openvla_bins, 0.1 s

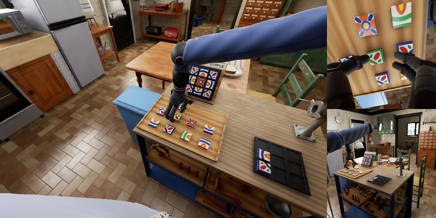R 77 33 780, -1 72 69, -70 49 -52, 61, tips 0 -43 169, 15 41 171, -15 41 170. Base. Camera 645, 0 -70 -71

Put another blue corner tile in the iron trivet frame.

111 121 138 128 118 118 102 128 128 128 128 128 128 128 128 128 128 128 128
